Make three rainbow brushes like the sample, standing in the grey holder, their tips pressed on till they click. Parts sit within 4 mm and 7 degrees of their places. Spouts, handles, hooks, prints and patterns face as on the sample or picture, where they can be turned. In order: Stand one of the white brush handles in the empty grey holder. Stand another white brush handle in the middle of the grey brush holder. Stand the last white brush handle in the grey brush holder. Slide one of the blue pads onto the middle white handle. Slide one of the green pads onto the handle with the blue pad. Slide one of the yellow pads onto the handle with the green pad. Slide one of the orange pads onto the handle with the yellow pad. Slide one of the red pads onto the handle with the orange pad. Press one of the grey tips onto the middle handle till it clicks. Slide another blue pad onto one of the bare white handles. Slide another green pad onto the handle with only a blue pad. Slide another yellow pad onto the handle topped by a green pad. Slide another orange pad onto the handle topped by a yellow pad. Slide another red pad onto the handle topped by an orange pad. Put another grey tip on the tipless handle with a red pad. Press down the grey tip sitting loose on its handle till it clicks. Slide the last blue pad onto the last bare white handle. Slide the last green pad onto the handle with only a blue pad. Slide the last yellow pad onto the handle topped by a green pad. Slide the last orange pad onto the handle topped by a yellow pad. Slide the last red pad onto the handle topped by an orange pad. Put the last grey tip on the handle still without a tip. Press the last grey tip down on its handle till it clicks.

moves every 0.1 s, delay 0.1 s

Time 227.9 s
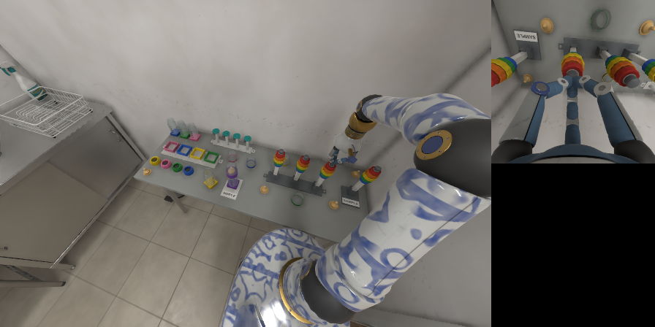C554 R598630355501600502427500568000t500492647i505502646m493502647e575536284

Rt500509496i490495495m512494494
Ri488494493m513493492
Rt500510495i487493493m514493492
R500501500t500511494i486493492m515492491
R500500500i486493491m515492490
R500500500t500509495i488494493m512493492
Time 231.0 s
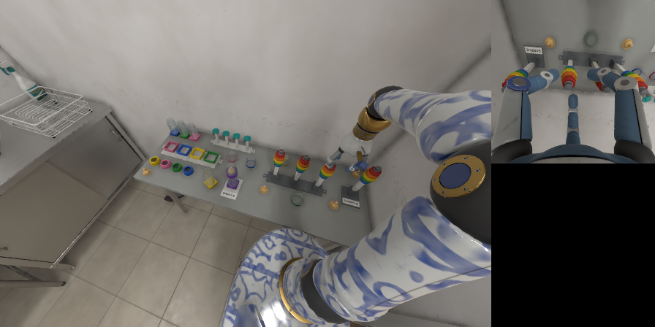C554 R590615339501600502427500568050t500467647i529517646m472516646e562528266

done
